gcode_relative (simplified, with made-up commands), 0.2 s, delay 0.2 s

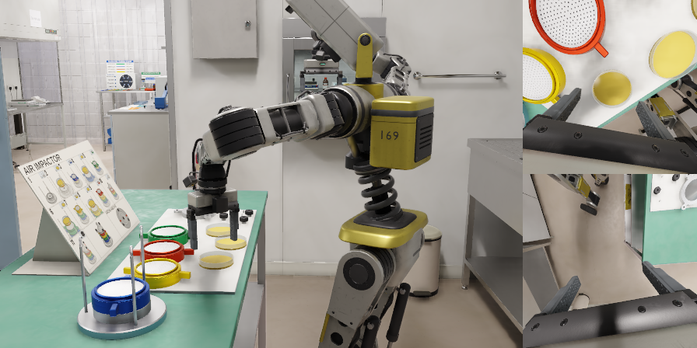R 330 -330 372, 0 0 -100, 79 61 0, 110. L 268 338 70, -1 0 -100, -39 -92 0, 98. Base. Camera -504 1298 496, 54 -82 -21, -84 -55 -1

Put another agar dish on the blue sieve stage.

T2 G91 G1 X-0.1 Y-0.4 Z0.3
